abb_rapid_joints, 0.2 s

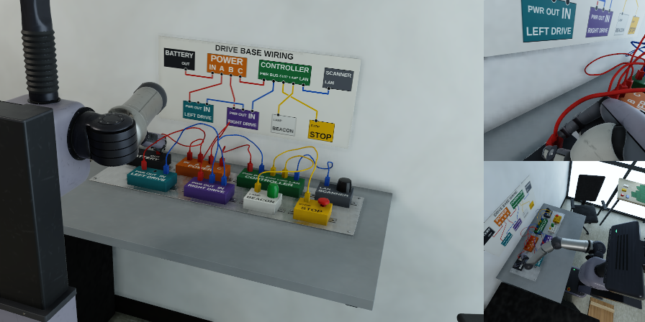R joints 98 -8 43 61 62 63 -7, 665 41 64, 63 25 -74, 38 -93 1, 3, tips 15 29 104, 13 51 106, 5 38 53, -8 36 47. Torso joints 774. Base. Camera -862 -756 735, 88 28 -38, 32 -94 5
MoveAbsJ [97.6,-7.8,42.7,61.3,61.7,63.1,-7.5], vmax, fine, tool0;
g_MoveTo 2.8;
Set_thumb [15.2,28.8,103.7];
Set_index [13.2,50.8,105.9];
Set_middle [5.0,37.7,53.1];
Set_ring [-8.3,36.0,47.2];
Set_torso [774.3];
Set_base [0.0,0.0,0.0];

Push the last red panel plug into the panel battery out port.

MoveAbsJ [98.0,-7.7,43.0,61.4,62.0,63.1,-7.8], vmax, fine, tool0;
g_MoveTo 4.6;
Set_thumb [16.2,26.8,103.7];
Set_index [13.2,52.8,105.9];
Set_middle [5.0,37.7,53.0];
Set_ring [-8.3,36.1,47.1];
Set_base [-0.1,-0.2,0.0];
